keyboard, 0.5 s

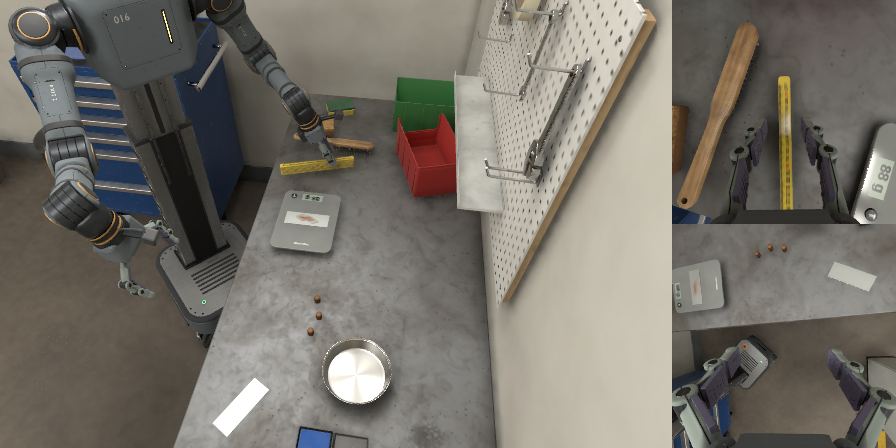R -353 763 545, 37 92 11, -24 21 -95, 106. L -21 953 1111, 40 91 7, 17 0 -99, 46. Camera 1003, 0 76 66, 100 0 0

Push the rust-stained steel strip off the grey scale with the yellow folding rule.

L> f11
